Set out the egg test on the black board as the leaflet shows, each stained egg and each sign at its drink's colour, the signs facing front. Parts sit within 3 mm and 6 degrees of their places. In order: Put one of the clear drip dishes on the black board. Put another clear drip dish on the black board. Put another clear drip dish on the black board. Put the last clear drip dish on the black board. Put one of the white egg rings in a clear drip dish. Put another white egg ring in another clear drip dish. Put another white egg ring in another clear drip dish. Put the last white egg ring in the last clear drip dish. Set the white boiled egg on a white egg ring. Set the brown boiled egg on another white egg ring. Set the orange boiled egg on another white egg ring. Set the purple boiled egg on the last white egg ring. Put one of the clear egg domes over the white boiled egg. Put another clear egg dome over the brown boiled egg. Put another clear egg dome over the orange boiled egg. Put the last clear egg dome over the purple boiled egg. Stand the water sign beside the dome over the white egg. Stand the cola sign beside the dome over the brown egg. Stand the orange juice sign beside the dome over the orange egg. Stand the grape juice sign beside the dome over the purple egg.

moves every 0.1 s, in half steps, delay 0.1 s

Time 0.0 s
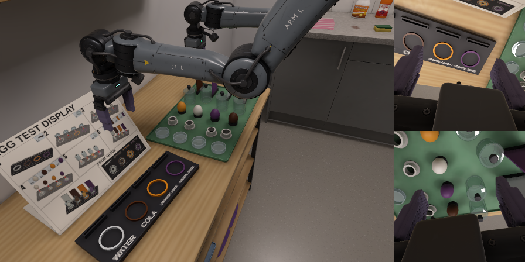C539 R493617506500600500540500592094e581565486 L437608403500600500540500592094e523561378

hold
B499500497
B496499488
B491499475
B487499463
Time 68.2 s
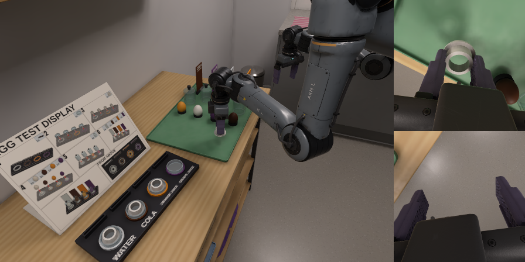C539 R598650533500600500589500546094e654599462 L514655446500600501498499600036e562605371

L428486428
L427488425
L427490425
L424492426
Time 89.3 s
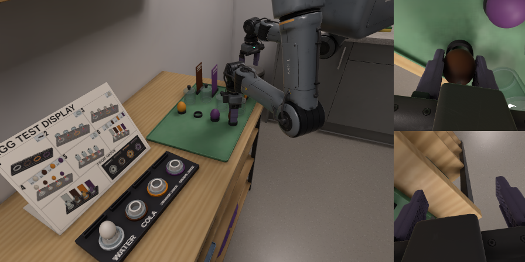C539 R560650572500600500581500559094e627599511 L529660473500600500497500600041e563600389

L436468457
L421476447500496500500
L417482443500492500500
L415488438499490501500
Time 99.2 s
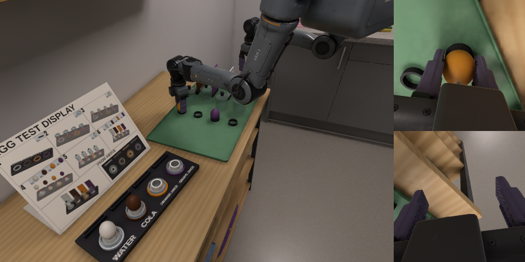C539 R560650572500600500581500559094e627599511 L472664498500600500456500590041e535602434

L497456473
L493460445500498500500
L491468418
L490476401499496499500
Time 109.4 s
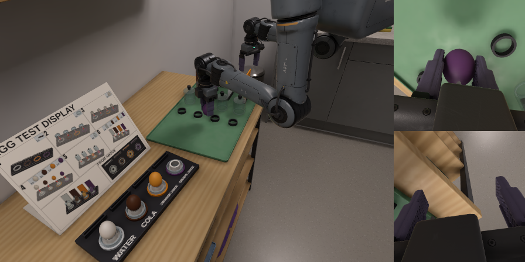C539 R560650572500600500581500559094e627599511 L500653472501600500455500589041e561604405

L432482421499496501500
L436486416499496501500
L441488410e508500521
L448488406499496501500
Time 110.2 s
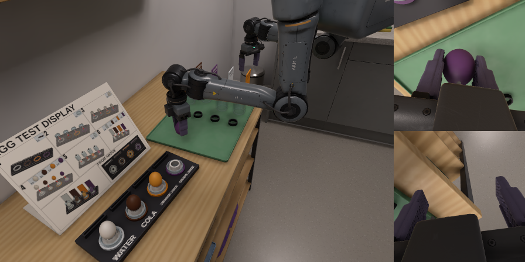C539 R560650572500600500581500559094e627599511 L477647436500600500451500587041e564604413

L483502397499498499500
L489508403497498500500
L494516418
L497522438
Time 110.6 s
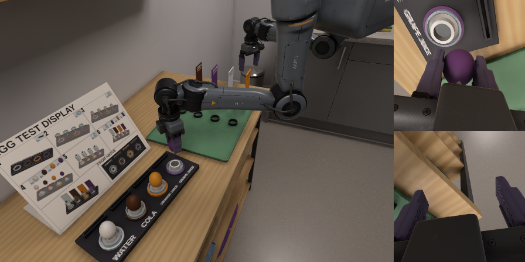C539 R560650572500600500581500559094e627599511 L472648411500600500450500586041e562605416

L499522466
L499520486
hold
hold
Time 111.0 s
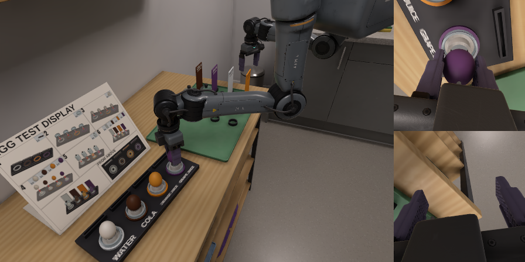C539 R560650572500600500581500559094e627599511 L472653404500600500450500586041e561605417

L500500500
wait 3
L499504501
L500510503
L501514501
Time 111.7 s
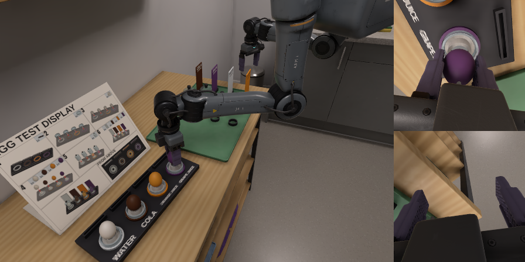C539 R560650572500600500581500559094e627599511 L472654404500600500450500586041e562605417

L500516500
L500512500
L500508500500500500512
hold
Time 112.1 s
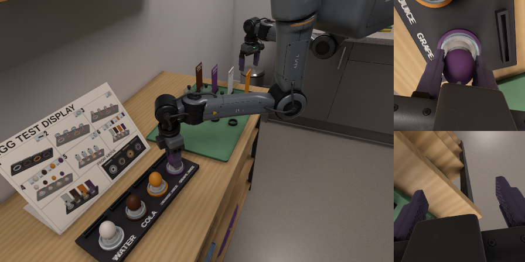C539 R560650572500600500581500559094e627599511 L472656404500600500450500586041e562605417

hold
hold
hold
hold
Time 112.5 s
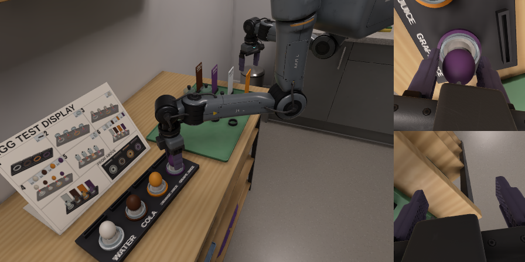C539 R560650572500600500581500559094e627599511 L472657404500600500450500586053e562605417

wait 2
R500496500 L500496500
R500482500e500482500 L500484500e499482504
R500464500e500464500 L500466500e499464504
R499454501e500456500 L499454501e499456501
R500452500e500458500 L500450500e500458500
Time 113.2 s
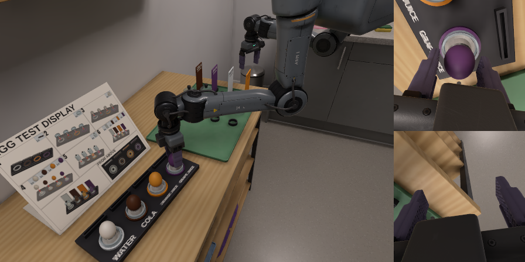C539 R560646572500600500581500559094e627595511 L472653404500600500450500587053e562601417

R500452500e500458500 L499452499e500460500
R500462500e500460500 L500462500e500460500
R500478500e500466500 L500478500e500466500
Le500482500
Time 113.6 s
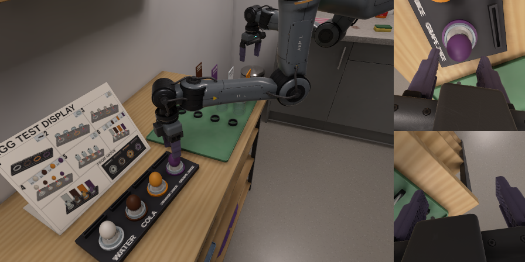C539 R560637572500600500581500559094e627586511 L472643404500600500450500586053e562592417

hold
hold
hold
hold
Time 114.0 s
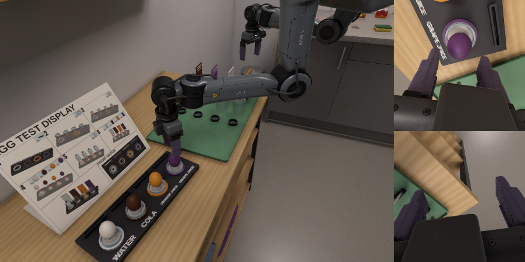C539 R560635572500600500581500559094e627584511 L472642404500600500450500586053e562590417

L503500511500500500519
L508500527
L515500549
L521500568
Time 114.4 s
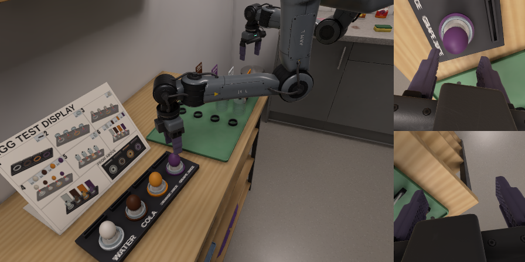C539 R560635572500600500581500559094e627584511 L473642408500600500450500586053e563589417

L528500585500502500500
L535502595501504501500
L541502597501506501500
L545500596501506499500
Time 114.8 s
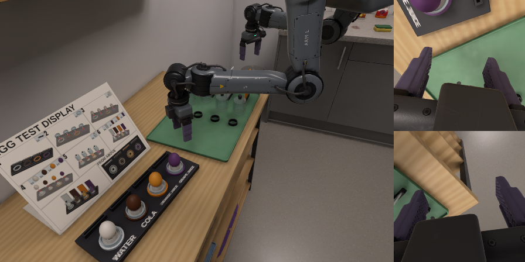C539 R560635572500600500581500559094e627584511 L480642427500600500451500587072e569588413

L546500594501506499500
L551500593500506500500
L556500592501506501500
L557500588503506500500
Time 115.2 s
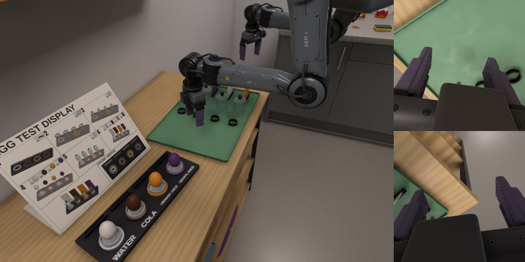C539 R560635572500600500581500559094e627584511 L492642448500600499456501590072e571587405

L563500585501506499500
L566500582501506499500
L568500579501506499500
L573500578500506500500
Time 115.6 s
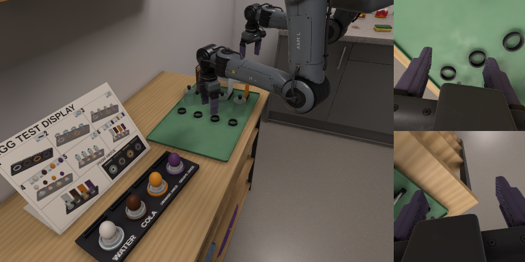C539 R560635572500600500581500559094e627584511 L506642466500600500460500591072e566587399

L575498575500506500500
L577500570
L579500567501502499500
R500500500 L576500562503502500500
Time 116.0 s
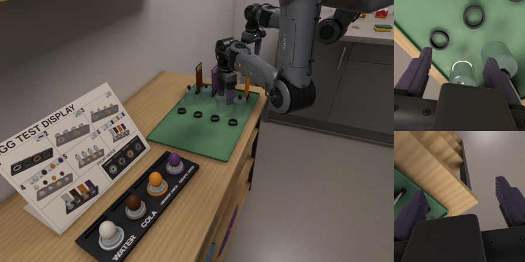C539 R560635572500600500581500559094e627584511 L524642482500600499463501593072e557588398

L566500550
L553500537
L536500525
L522498515
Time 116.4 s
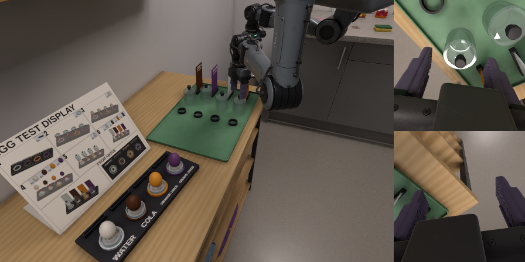C539 R560635572500600500581500559094e627584511 L536642491500600500463500593072e552589402

L509498505
L501500501
hold
hold
L499508501
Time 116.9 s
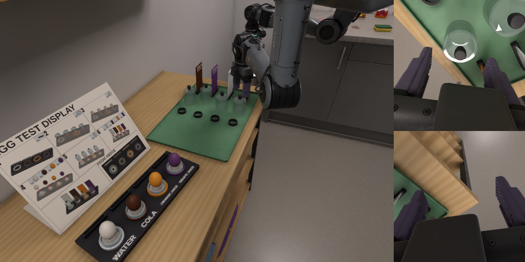C539 R560635572500600500581500559094e627584511 L539642493500600500463500593072e551589403

L499520501
L499536501
L500548500
L500548500
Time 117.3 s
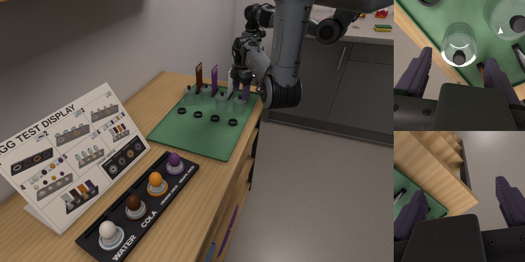C539 R560635572500600500581500559094e627584511 L539647494500600500463500593072e552589404

L500538500
L497526500
L499514499500500500478
L500506500
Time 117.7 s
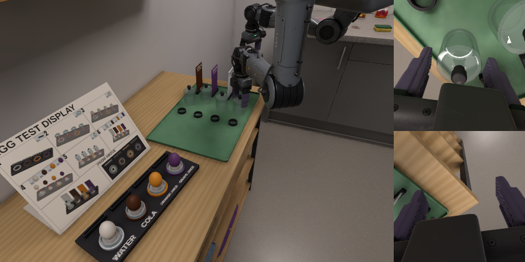C539 R560635572500600500581500559094e627584511 L539655494500600500463500593072e554589405

L500504500
hold
hold
hold
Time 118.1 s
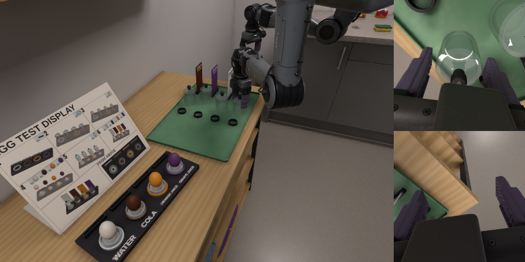C539 R560635572500600500581500559094e627584511 L539656493500600500463500593064e554589405

hold
hold
hold
L500488500
L499476499
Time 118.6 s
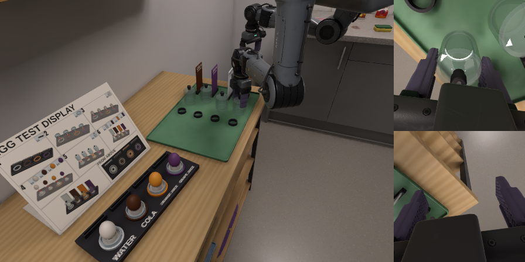C539 R560635572500600500581500559094e627584511 L539656493500600500463500593056e554589405

L484460488
L466450472
L444456454
L428466442
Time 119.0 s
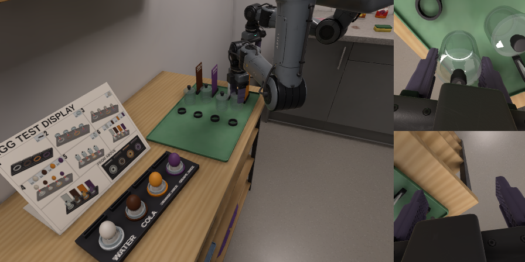C539 R560635572500600500581500559094e627584511 L534647489500600501464499593056e554589402

L424476435
L424482432499498501500
L422486431499496501500e540496498
L421488430500496500500e540498510
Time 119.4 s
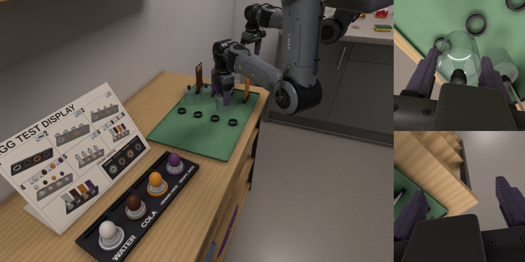C539 R560635572500600500581500559094e627584511 L517642475500600500463500593056e560587396

L422488428500496500500e530498517
L423488427499496501500e519500523
L425488428499496501500
L426488427499494501500
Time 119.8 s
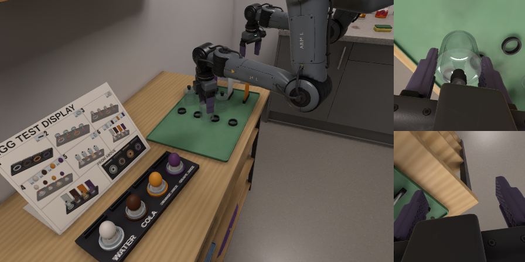C539 R560635572500600500581500559094e627584511 L499639459500600500460500592056e569587400

L428486425499494501500
L426486424500496500500
L429488424500494500500
L430488422499494501500
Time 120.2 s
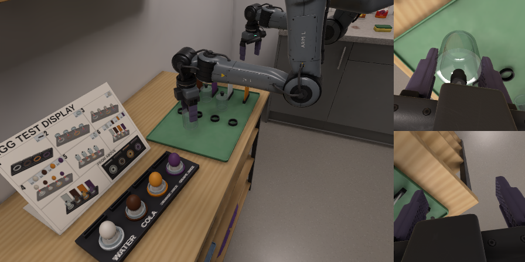C539 R560635572500600500581500559094e627584511 L483636442501600501456499590056e568588409

L431488418497494500500
L434486418499494501500
L434486418499494501500
L438488416500492500500
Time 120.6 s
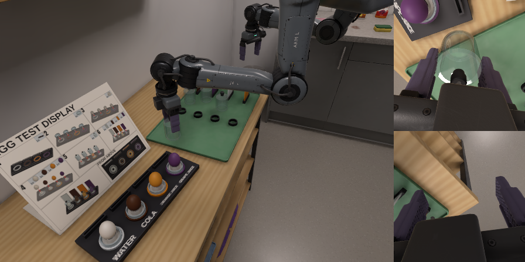C539 R560635572500600500581500559094e627584511 L469634424500600500452500588056e560590414

L438486413500492500500
L443486412499494501500
L447488410499494501500
L450488410500494500500
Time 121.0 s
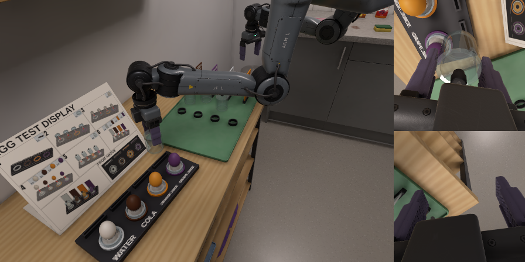C539 R560635572500600500581500559094e627584511 L456631405500600500448500585056e546590415

L451486409499494499500
L454486406497494500500
L456488403499494501500
L460488401500494500500
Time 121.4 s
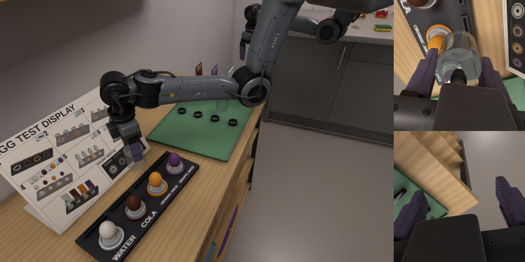C539 R560635572500600500581500559094e627584511 L445629384501600500444500583056e532588410

L463488401500494500500
L466490401499494501500
L473496399
L477500398499498501500
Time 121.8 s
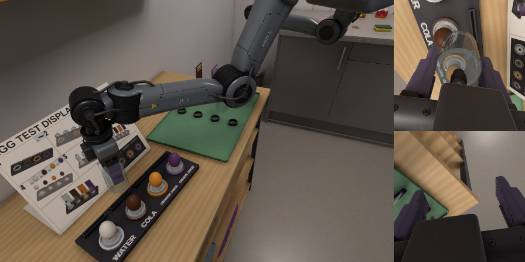C539 R560635572500600500581500559094e627584510 L437627362500600501440500580056e519583401

L482506405
L487514417
L493528442
L497538468
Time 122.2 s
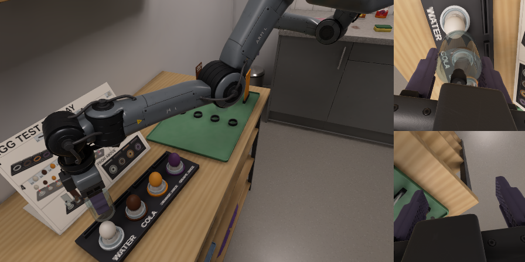C539 R560635572500600500581500559094e627584510 L433629343500600501440500580056e510575391

L498534487
L500524497
L500512500
hold
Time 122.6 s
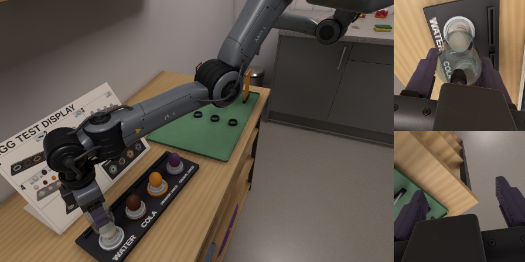C539 R560635572500600500581500559094e627584511 L433635340500600500440500580056e509573389

hold
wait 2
L501514501499500501500
L501530501496500504500
L504540501495500506500
